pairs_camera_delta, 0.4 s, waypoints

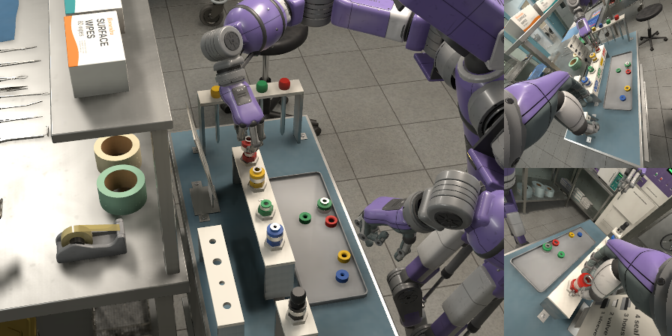R -6 -60 1689, -2 73 68, 46 61 -65, 26, tips 14 24 125, 24 64 126, 6 66 125, -10 42 56. L 231 134 1327, -1 74 68, 73 47 -50, 40, tips 16 -19 125, 24 -75 126, 6 -74 126, -10 -40 66. Base. Camera 1268, 1 -74 -68

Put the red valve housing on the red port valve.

R: position x=+1 y=+7 z=+4 rotation rx=+0.1 ry=+0.0 rz=+0.1 grip=-15 thumb thumb_x=+2 thumb_y=+14 thumb_z=-3 index index_x=-2 index_y=-9 index_z=-3 middle middle_x=+0 middle_y=-4 middle_z=-1 ring ring_x=+0 ring_y=-1 ring_z=+0 | L: position x=+0 y=+0 z=+0 thumb thumb_x=+0 thumb_y=+0 thumb_z=+0 middle middle_x=+0 middle_y=+0 middle_z=+0 ring ring_x=+0 ring_y=+0 ring_z=-1
